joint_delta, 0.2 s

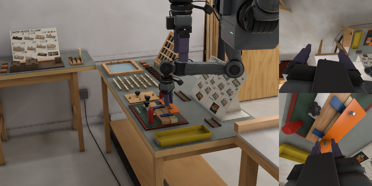R joints -15 -7 13 110 -14 -99 29, 318 -275 107, -7 4 -100, -50 -87 0, 38. L joints 0 135 4 111 -74 43 119, 371 466 593, 0 0 -100, 0 -100 0, 94. Torso joints 742. Base. Camera 540 1539 883, -3 -93 -36, -100 4 -2

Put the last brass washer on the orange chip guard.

R516486568520476478404500 B500500500
